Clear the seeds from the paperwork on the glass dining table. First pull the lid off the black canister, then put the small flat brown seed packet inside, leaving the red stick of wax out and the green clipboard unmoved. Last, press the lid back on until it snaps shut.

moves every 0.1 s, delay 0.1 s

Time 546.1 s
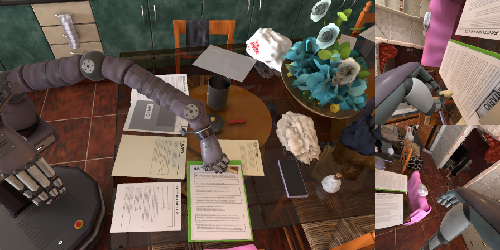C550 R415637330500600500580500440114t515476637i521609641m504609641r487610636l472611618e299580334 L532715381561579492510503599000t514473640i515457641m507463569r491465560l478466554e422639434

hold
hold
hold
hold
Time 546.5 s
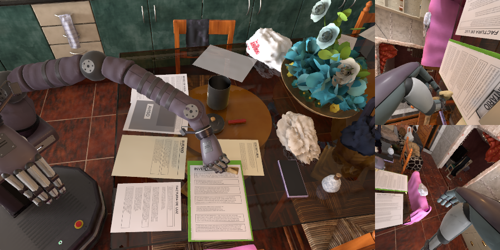C550 R415637330500600500580500440114t515476637i521609641m504609641r487610636l472611618e299580334 L532715381561579492510503599000t514473640i515457641m507463569r491465560l478466554e422639434

L499493500
L499487500
L499476500
L498467500
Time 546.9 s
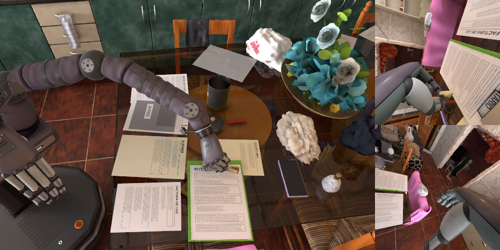C550 R415637330500600500580500440114t515476637i521609641m504609641r487610636l472611618e299580334 L532713381561579491510503599000t514473640i515458641m507463569r491465560l478466554e421638434

L499454500t501492498
L499446502499499501500
L499446506498497501500
L499453512497494502500
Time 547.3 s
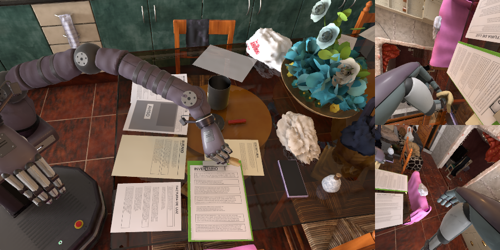C550 R415637330500600500580500440114t515476637i521609641m504609641r487610636l472611618e299580334 L533698381561579491510503599000t514474640i515458641m507463569r491465560l478466554e419631433

L499464518495491503500
L500474524492488504500
L501485531490485505500
L501493536489483505500e493488518
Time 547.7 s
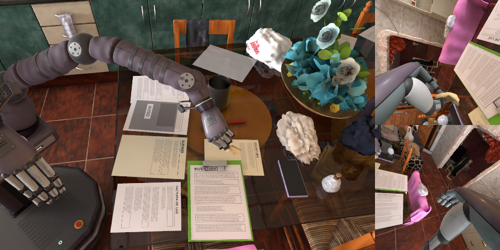C550 R415637330500600500580500440114t515476637i521609641m504609641r487610636l472611618e299580334 L533686389558581493496512599000t514474640i516458641m507463569r491465560l478466554e415623438

L501497538488482506500
L501498539488481506500
L501499539488481506500
L501499540488481506500
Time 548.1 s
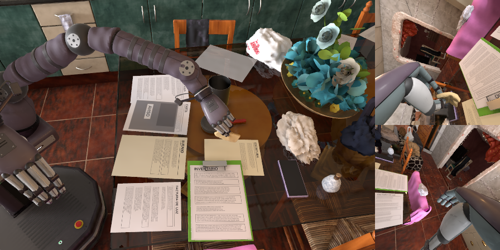C550 R415637330500600500580500440114t515476637i521609641m504609641r487610636l472611618e299580334 L533685403554584493473525593000t514474640i516458641m507463569r491465560l478466554e413619445

L501499539488481506500
L501499539488481506500
L501499539488480506500
L501499539488481506500
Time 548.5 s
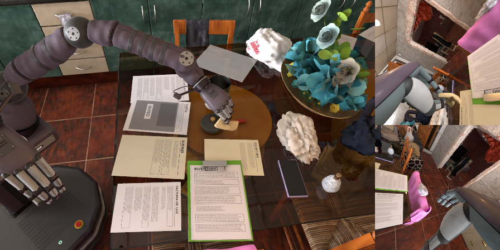C550 R415637330500600500580500440114t515476637i521609641m504609641r487610636l472611618e299580334 L534686415550587493453534582000t515473640i515457642m507463569r491465560l478466554e411618449

L501499540488481506500
L501499540488481506500
L501499540488481506500
L501499539488481506500
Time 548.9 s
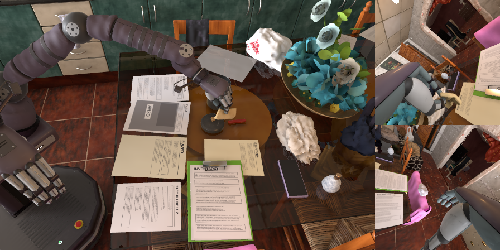C550 R415637330500600500580500440114t515476637i521609641m504609641r487610636l472611618e299580334 L535686430544589490431541560000t514473639i515457642m507463569r491465560l478466554e409616455

L501499540488481506500
L501499539488481506500
L501498539488480506500
L501498539488480506500
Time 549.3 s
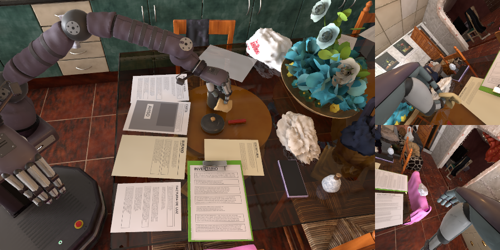C550 R415637330500600500580500440114t515476637i521609641m504609641r487610636l472611618e299580334 L535687444540591487417542536000t514472639i515457642m507463569r491465560l478466554e408615456

L501498539488481506500
L501499540488481506500
L501500540489481506500
L501500540489481506500
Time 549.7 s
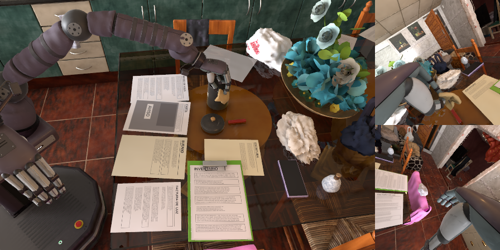C550 R415637330500600500580500440114t515476637i521609641m504609641r487610636l472611618e299580334 L536687455537591483409539513000t513472639i515457642m507463569r491465560l478466554e408615456

L500499539488481506500
L500499540488481506500
L500499540488480506500
L501499539489481506500
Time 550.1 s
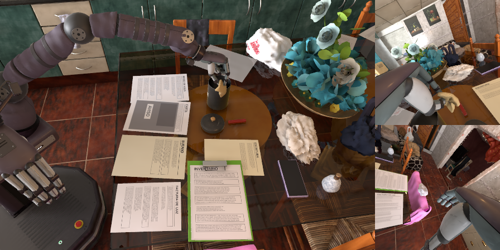C550 R415637330500600500580500440114t515476637i521609641m504609641r487610636l472611618e299580334 L536687471534591477406531483000t513473639i515457642m507463569r491465560l478466554e410618455

L501500538489481506500
L500500537489482506500
L500499533490484505500
L500499527492487504500
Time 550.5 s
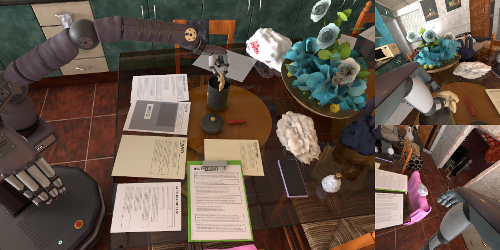C550 R415637330500600500580500440114t515476637i521609641m504609641r487610636l472611618e299580334 L537687482533590473410522462000t514473640i515457641m507463569r491465560l478466554e413622454

L499499519494490502500
L499499513497493502500
hold
hold
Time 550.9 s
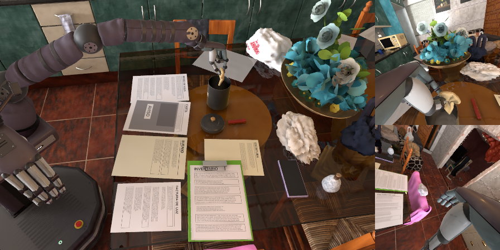C550 R415637330500600500580500440114t515476637i521609641m504609641r487610636l472611618e299580334 L537687489534589470414516451000t515473640i515457641m507463569r491465560l478466554e415626454

hold
hold
hold
L498499500499500500500
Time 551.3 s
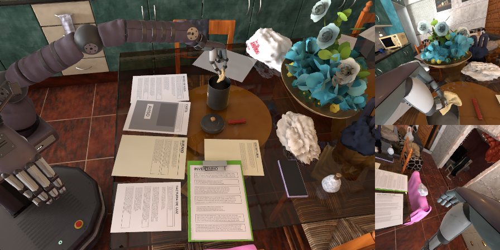C550 R415637330500600500580500440114t515476637i521609641m504609641r487610636l472611618e299580334 L537687489533590471415516450000t516474640i516458641m507463569r491465560l478466554e415627454

hold
hold
L498498500
hold
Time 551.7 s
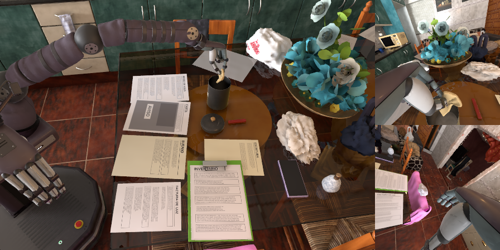C550 R415637330500600500580500440114t515476637i521609641m504609641r487610636l472611618e299580334 L537688489533589470415515450000t516474640i516458641m507463569r491465560l478466554e415627454

hold
hold
hold
hold
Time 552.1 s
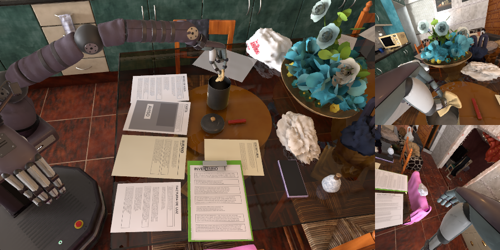C550 R415637330500600500580500440114t515476637i521609641m504609641r487610636l472611618e299580334 L537688489533589470415515450000t516474640i516458641m507463569r491465560l478466554e415627454

hold
hold
hold
hold
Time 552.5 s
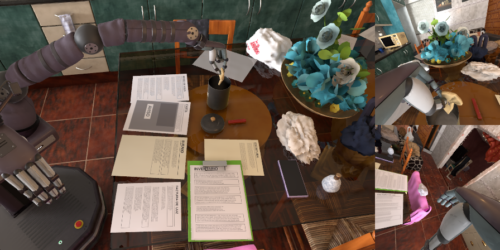C550 R415637330500600500580500440114t515476637i521609641m504609641r487610636l472611618e299580334 L537688489533589470415515450000t517474640i516458641m507463569r491465560l478466554e415627454

hold
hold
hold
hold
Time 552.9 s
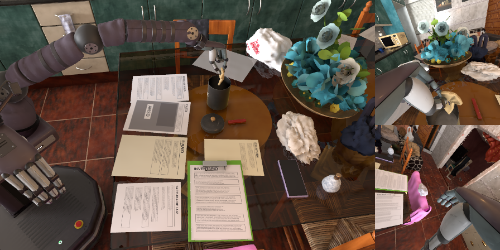C550 R415637330500600500580500440114t515476637i521609641m504609641r487610636l472611618e299580334 L537688489533589470415515450000t517474640i515458641m507463569r491465560l478466554e415627454

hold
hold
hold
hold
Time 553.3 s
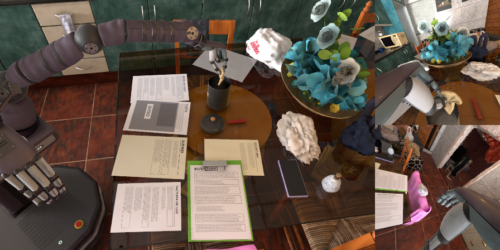C550 R415637330500600500580500440114t515476637i521609641m504609641r487610636l472611618e299580334 L537688489533589470415515450000t518473640i515458641m507463569r491465560l478466554e415627454

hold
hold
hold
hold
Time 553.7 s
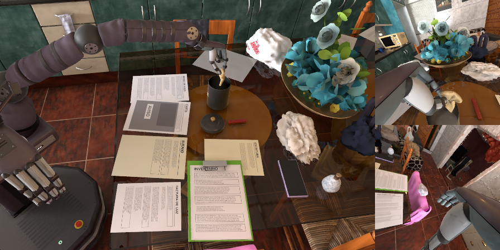C550 R415637330500600500580500440114t515476637i521609641m504609641r487610636l472611618e299580334 L537688489533589470415515450000t518473640i515457641m507463569r491465560l478466554e415627454

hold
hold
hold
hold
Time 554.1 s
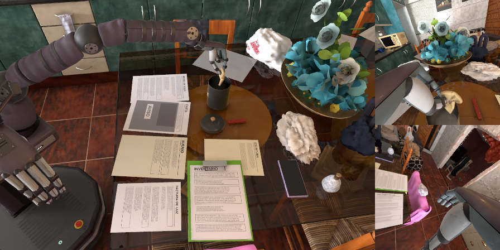C550 R415637330500600500580500440114t515476637i521609641m504609641r487610636l472611618e299580334 L537688489533589470415515450000t518473640i515457641m507463569r491465560l478466554e415627454

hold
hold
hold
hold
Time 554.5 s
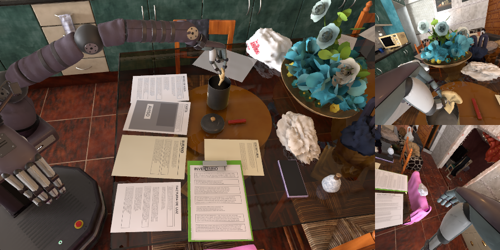C550 R415637330500600500580500440114t515476637i521609641m504609641r487610636l472611618e299580334 L537688489533589470415515450000t518473640i515457641m507463569r491465560l478466554e415627454

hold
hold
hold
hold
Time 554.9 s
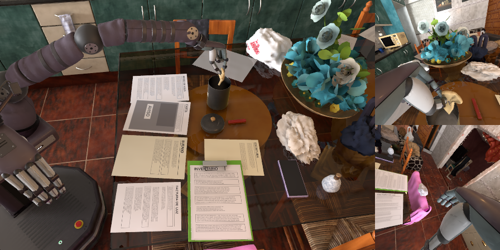C550 R415637330500600500580500440114t515476637i521609641m504609641r487610636l472611618e299580334 L537688489533589470415515450000t518473640i515457641m507463569r491465560l478466554e415627454

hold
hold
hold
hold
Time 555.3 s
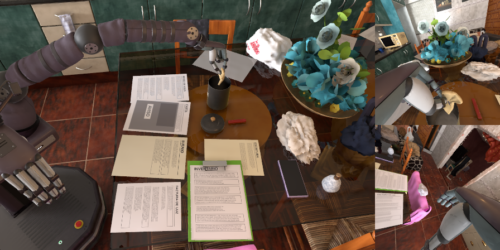C550 R415637330500600500580500440114t515476637i521609641m504609641r487610636l472611618e299580334 L537688489533589470415515450000t518473640i515457641m507463569r491465560l478466554e415627454

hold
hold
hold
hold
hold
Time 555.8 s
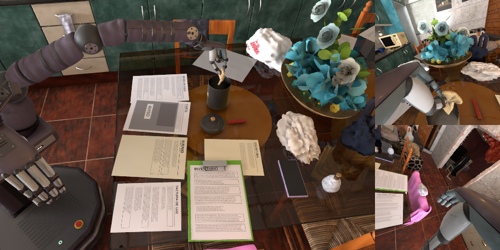C550 R415637330500600500580500440114t515476637i521609641m504609641r487610636l472611618e299580334 L537688489533589470415515450000t518473640i515457641m507463569r491465560l478466554e415627454

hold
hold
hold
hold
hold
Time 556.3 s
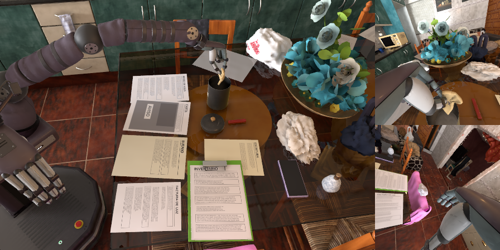C550 R415637330500600500580500440114t515476637i521609641m504609641r487610636l472611618e299580334 L537688489533589470415515450000t518473640i515457641m507463569r491465560l478466554e415627454

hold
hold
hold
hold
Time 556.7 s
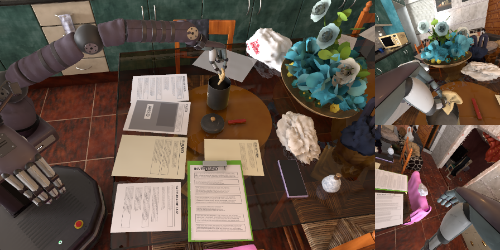C550 R415637330500600500580500440114t515476637i521609641m504609641r487610636l472611618e299580334 L537688489533589470415515450000t518473640i515457641m507463569r491465560l478466554e415627454

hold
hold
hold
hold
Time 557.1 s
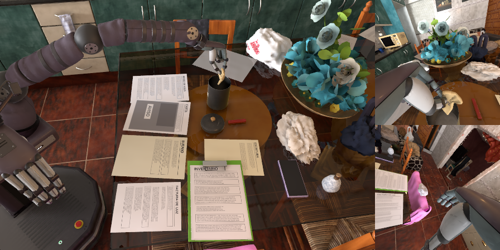C550 R415637330500600500580500440114t515476637i521609641m504609641r487610636l472611618e299580334 L537688489533589470415515450000t518473640i515457641m507463569r491465560l478466554e415627454

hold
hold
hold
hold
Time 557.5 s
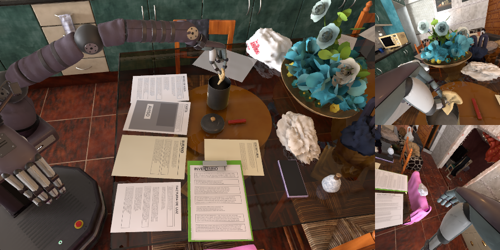C550 R415637330500600500580500440114t515476637i521609641m504609641r487610636l472611618e299580334 L537688489533589470415515450000t518473640i515457641m507463569r491465560l478466554e415627454

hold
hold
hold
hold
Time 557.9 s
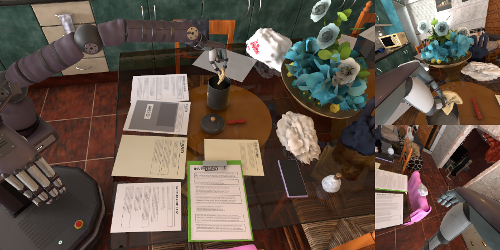C550 R415637330500600500580500440114t515476637i521609641m504609641r487610636l472611618e299580334 L537688489533589470415515450000t518473640i515457641m507463569r491465560l478466554e415627454

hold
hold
L498503501
L498508503500500499500
